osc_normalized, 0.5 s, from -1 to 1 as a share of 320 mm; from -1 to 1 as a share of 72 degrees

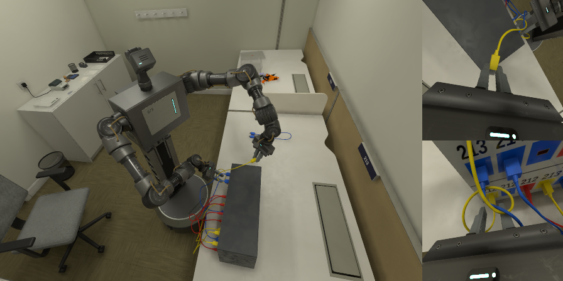R 441 73 90, 64 37 -68, 49 -87 -1, 29. L 605 188 292, -17 -26 -95, -94 34 7, 15. Base. Camera 924 -429 1127, -51 49 -71, 75 66 -9

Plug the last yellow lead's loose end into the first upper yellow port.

[-0.106, -0.064, 0.180, 0.028, -0.019, 0.098, 0.48, -0.276, -0.023, 0.052, -0.053, 0.341, 0.320, 1.00, 0.000, 0.000, 0.000]
